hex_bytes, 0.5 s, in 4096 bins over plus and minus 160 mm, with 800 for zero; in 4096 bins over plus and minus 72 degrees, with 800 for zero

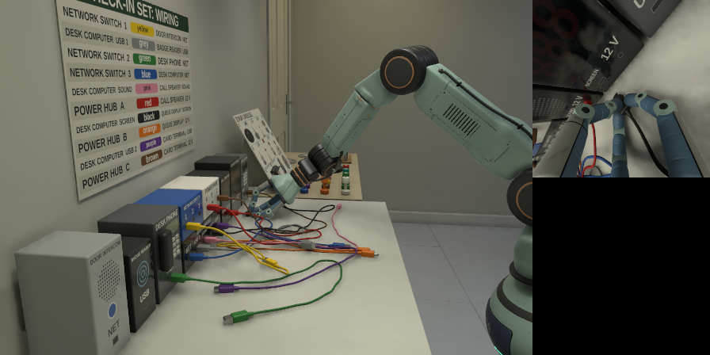R -42 366 1183, -81 58 -4, 58 81 2, 10, tips 0 -7 146, 16 4 145, -16 5 145. Base. Camera 381, 0 22 98, 100 1 0

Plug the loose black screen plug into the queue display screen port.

80B74C78E81085C843FFF8007EE8077F47FE7FC80D7F87F0800800800
